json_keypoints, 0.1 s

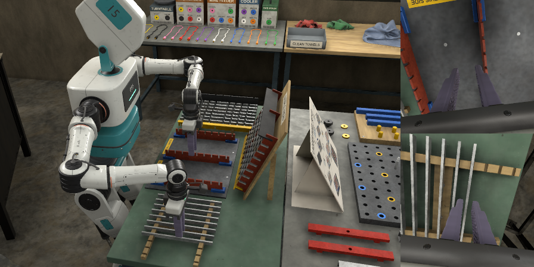R 416 -456 57, 0 0 -100, -8 -100 0, 18. L 394 -31 96, 0 -1 -100, 7 100 -1, 32. Base. Camera 643 -1403 1082, -13 83 -54, 99 14 -2
{"right": {"points": [415.8, -455.6, 177.2, 417.2, -436.8, 57.2, 414.1, -474.2, 57.2]}, "left": {"points": [394.0, -29.7, 215.8, 396.0, -4.8, 95.6, 392.2, -56.6, 96.0]}, "base": [0.0, 0.0, 0.000]}

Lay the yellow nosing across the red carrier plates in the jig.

{"right": {"points": [415.9, -455.3, 177.5, 417.3, -436.6, 57.5, 414.2, -474.0, 57.5]}, "left": {"points": [408.0, 19.2, 215.8, 410.0, 45.2, 95.8, 406.1, -6.6, 95.8]}}
